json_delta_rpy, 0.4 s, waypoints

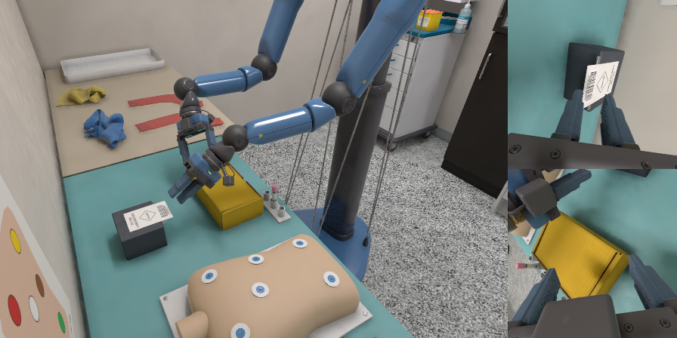R 588 -76 123, 22 67 -71, 58 -68 -45, 94. L 728 45 112, 81 -11 -57, 56 -8 82, 26. Base. Camera 990 728 706, -49 -64 -58, -79 61 0

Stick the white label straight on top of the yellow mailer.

{"right": {"position": {"x": 0.2, "y": 0.1, "z": -0.2}}, "left": {"position": {"x": 26.5, "y": -5.4, "z": -23.4}, "rotation": {"roll": -0.4, "pitch": 0.3, "yaw": 0.0}}, "base": {"forward": -0.1, "left": 0.0, "turn_left": 0.0}}
